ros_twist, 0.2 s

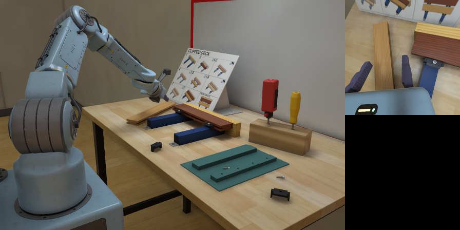R 632 433 90, 72 35 -60, 44 -90 0, 72. Base. Camera -52 -665 431, 52 80 -31, 84 -55 0

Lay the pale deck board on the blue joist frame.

twist: {linear: {x: -0.035, y: 0.155, z: -0.096}, angular: {x: 0.02, y: 0.04, z: 0.07}}
gripper: {position: 0.072}
cmd_vel: {linear: {x: 0.000, y: 0.000}, angular: {z: 0.00}}
